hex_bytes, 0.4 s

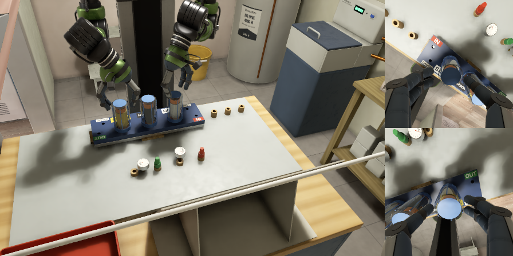R -200 576 761, 0 100 0, -99 0 -11, 57, tips 0 -38 146, 12 37 147, -12 36 147. L -24 554 823, 0 100 0, -60 0 -80, 56, tips 0 37 146, 12 -36 147, -12 -36 147. Base. Camera 722, 3 66 75, 100 -5 0

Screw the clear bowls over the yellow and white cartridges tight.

8008008008008008008AF8008008008008008008008008007FF8008E17F27FF8478C5800800800800800800800800800800800800
